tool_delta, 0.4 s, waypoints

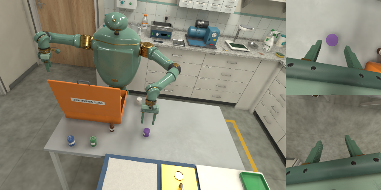R -592 696 1108, 0 100 -1, 28 -1 -96, 59. L 121 835 790, -3 93 -37, -100 -1 6, 60. Base. Camera 941, 7 62 79, 99 -11 0

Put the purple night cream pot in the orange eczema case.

R500500500 L491498566499501500500 B500500500
